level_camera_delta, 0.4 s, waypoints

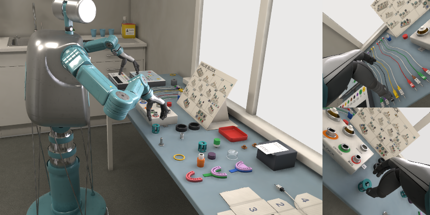R -3 636 1510, 0 100 0, 90 0 44, 48, tips 15 15 124, 24 78 125, 7 79 125. L -188 551 2031, 0 100 0, -93 0 -37, 96, tips 15 12 123, 21 -106 124, 4 -106 125. Base. Camera 716, 1 36 93, 100 -3 0

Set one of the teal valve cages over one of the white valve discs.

R499537501500500501499t500500500i500500500m500500500 B500500500
